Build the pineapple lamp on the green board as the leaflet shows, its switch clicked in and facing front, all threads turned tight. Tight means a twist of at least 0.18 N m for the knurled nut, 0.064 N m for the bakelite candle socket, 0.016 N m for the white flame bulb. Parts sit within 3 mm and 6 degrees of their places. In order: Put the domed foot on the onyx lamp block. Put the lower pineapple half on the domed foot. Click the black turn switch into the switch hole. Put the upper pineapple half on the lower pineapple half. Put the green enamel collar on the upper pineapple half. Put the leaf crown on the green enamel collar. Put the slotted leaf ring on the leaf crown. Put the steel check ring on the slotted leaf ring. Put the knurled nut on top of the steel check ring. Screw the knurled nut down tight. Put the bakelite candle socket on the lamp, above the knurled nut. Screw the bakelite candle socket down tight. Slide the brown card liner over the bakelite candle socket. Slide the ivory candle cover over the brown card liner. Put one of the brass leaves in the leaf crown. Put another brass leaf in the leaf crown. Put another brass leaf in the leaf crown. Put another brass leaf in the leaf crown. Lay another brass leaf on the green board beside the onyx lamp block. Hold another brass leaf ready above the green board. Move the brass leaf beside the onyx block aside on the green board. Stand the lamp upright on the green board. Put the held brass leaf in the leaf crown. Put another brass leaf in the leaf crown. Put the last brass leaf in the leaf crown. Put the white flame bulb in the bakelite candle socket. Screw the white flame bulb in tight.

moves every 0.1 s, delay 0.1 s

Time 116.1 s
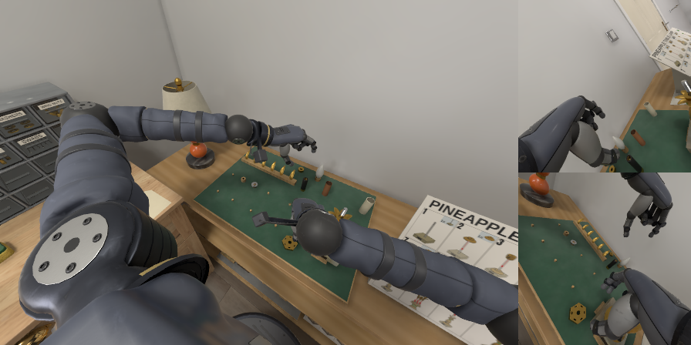C545 R527619319501600504519496598058t515510624i523583625m507583625r490540566l478539559e597581262 L535590364548587513417550477042t515492624i515415625m506456574r490460566l479461559e413549341

R499542500497501501500e495519493
R500531500e498514493
R501520500e499509495
R500511499e499505497 L500499500
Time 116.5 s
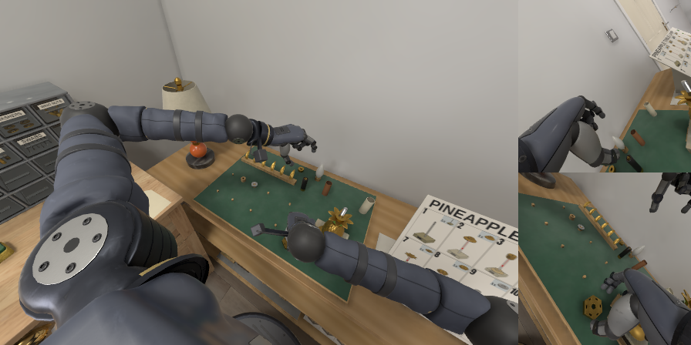C545 R526635320500600499521501598058t515510624i523583625m507583625r490540566l478539559e594589260 L535589364548587513416550477042t515492625i515415625m506456574r490460566l479461559e413549341

hold
hold
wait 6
R500499500
hold
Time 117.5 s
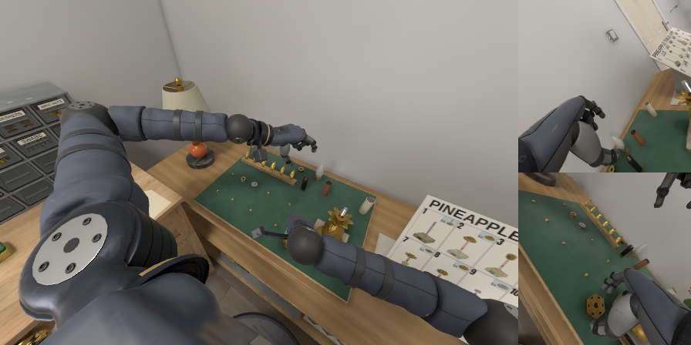C545 R526637320500600500521500598058t515510624i523583625m507583625r490540566l478539559e594590259 L535589364548587513416550477042t515492625i515415625m506456574r490460566l479461559e413549341

hold
R500500500
Rt500502500i500498500m500498500
R500504501500501500500t500506500l501500500
R501508501t500501500
R501512501
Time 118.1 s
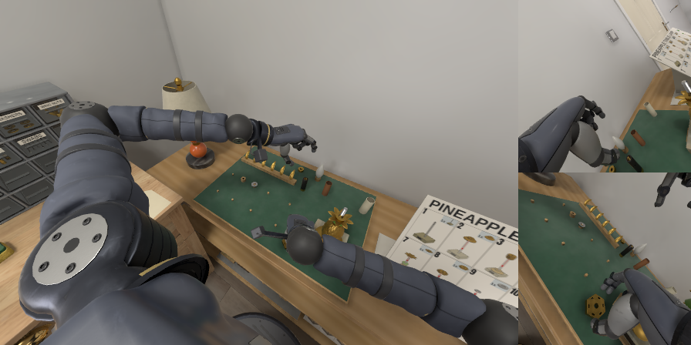C545 R526638320500600500522500598053t515514624i523582625m507582625r490540566l479539559e594591259 L535589364548587513416550477042t515492625i515415625m506456574r490460566l479461559e413549341

R501515500t500498500
R500513500
R500508500
R500504500
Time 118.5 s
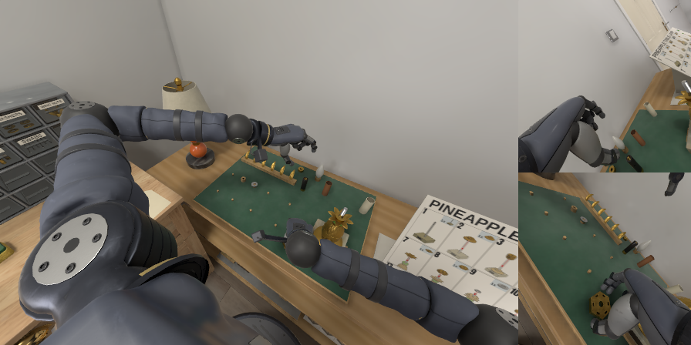C545 R526644320500600500522500598054t515512624i523582626m507581625r490540566l479539559e593593258 L535589364548587513416550477042t515492625i515415625m506456574r490460566l479461559e413549341

hold
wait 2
Rt500508500i500493500m500492500
Rt500512500i500488500m500488500
Rt500501500i500499500m500499500
